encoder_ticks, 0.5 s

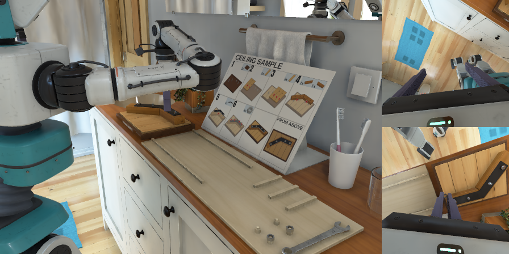R joints 93 50 -76 103 96 -106 -66, 446 -249 98, -1 -1 -100, 87 49 -1, 12. L joints 155 68 -115 121 -51 108 -125, 290 300 223, 0 0 -100, 0 -100 0, 128. Torso joints 347. Base. Camera -497 -796 439, 84 41 -36, 43 -90 -1
3108,2621,1186,3221,3140,838,1299,12,3807,2818,742,3428,1465,3280,626,128,347,0,0,2048

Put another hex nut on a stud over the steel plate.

3141,2383,1131,2972,3111,876,1074,10,3808,2817,743,3425,1468,3282,626,128,344,0,0,2048
